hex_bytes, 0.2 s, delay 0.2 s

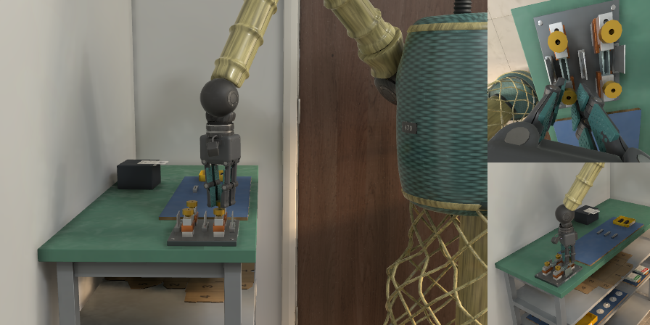R -53 318 1485, 1 100 1, -88 1 47, 21. Camera 394, 0 16 99, 100 0 0

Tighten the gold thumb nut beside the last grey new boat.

8008008007F5807802B51
